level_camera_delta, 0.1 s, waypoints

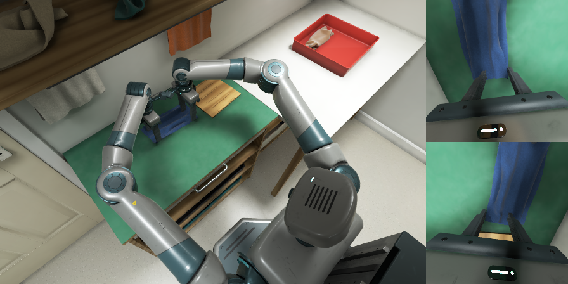R -112 873 692, 0 100 -1, -67 1 74, 63. L -259 874 579, 0 100 0, 67 0 -74, 63. Base. Camera 903, 0 85 52, 100 0 0

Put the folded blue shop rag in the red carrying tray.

R501488498501500501499 L503488498501500500499 B500500500
